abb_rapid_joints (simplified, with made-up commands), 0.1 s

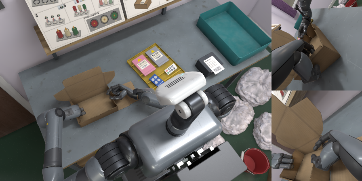R joints -7 20 -40 107 57 -14 42, 450 68 66, 3 99 -16, 100 -4 -9, 6, tips 21 33 118, 25 65 123, 6 45 63, -14 43 56. L joints -4 57 -12 110 94 -63 -86, 448 276 40, 27 -11 -96, 6 99 -10, 7, tips 17 -30 108, 25 -54 105, 6 -54 70, -14 -43 56. Torso joints 658. Base. Camera -56 227 1189, 37 -24 -90, -50 -87 3
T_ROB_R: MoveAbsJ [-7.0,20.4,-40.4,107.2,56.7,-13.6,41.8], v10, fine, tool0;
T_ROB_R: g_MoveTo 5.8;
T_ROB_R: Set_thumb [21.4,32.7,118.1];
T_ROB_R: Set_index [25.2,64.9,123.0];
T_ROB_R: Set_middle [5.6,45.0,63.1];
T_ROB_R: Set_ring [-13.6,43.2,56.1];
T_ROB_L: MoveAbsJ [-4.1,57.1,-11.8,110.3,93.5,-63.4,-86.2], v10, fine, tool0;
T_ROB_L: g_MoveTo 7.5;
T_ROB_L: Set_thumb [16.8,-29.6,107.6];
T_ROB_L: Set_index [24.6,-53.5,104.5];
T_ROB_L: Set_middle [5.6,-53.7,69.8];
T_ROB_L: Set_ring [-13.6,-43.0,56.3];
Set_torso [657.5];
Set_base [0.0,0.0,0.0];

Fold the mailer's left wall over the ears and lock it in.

T_ROB_R: MoveAbsJ [-6.6,20.3,-40.7,106.2,57.2,-13.7,41.8], v60, fine, tool0;
T_ROB_R: g_MoveTo 9.6;
T_ROB_R: Set_thumb [18.2,29.1,119.0];
T_ROB_R: Set_index [25.1,65.7,123.1];
T_ROB_R: Set_middle [5.6,45.0,63.0];
T_ROB_R: Set_ring [-13.4,42.8,56.5];
T_ROB_L: MoveAbsJ [-0.6,56.9,-15.8,108.0,90.7,-64.8,-83.8], v200, fine, tool0;
T_ROB_L: g_MoveTo 0.0;
T_ROB_L: Set_thumb [19.5,-46.6,99.6];
T_ROB_L: Set_index [24.7,-50.0,102.3];
T_ROB_L: Set_middle [5.6,-49.4,68.3];
T_ROB_L: Set_ring [-13.3,-42.1,56.9];
Set_torso [656.4];
